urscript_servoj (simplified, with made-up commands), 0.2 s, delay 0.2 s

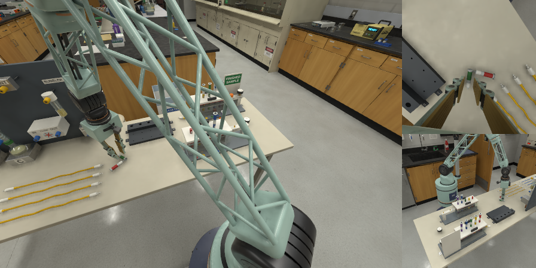R joints -24 37 114 2 24 -9, 691 302 49, 8 5 -100, -52 85 0, 29. Torso joints 11. Base. Camera 51 170 682, 61 -35 -71, -50 -87 0
servoj([-0.4218, 0.6412, 1.9839, 0.0350, 0.4256, -0.1564])
rq_move(213)
set_torso([0.011])
set_base([0.000, 0.000, 0.0000])

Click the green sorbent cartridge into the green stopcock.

servoj([-0.4205, 0.6722, 1.9888, 0.0406, 0.3901, -0.1720])
set_base([0.000, 0.000, -0.0001])
